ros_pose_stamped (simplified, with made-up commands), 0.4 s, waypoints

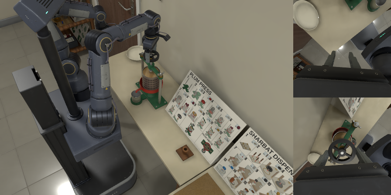R 452 -14 326, 0 0 -100, -81 -58 0, 86. L 305 275 252, 0 0 -100, -71 -70 0, 43. Base. Camera -111 -887 1236, 33 54 -78, 85 -53 -1
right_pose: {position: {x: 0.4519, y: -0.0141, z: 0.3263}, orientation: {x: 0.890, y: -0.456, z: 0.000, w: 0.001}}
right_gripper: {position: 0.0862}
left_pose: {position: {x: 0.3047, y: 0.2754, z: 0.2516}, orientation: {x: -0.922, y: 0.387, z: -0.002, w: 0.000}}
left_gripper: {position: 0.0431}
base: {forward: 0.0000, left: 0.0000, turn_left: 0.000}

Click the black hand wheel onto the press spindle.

right_pose: {position: {x: 0.4526, y: -0.0140, z: 0.3297}, orientation: {x: 0.890, y: -0.456, z: 0.003, w: -0.001}}
right_gripper: {position: 0.1042}
left_pose: {position: {x: 0.3052, y: 0.2753, z: 0.2519}, orientation: {x: -0.922, y: 0.387, z: 0.000, w: -0.002}}
base: {forward: 0.0000, left: -0.0001, turn_left: 0.000}
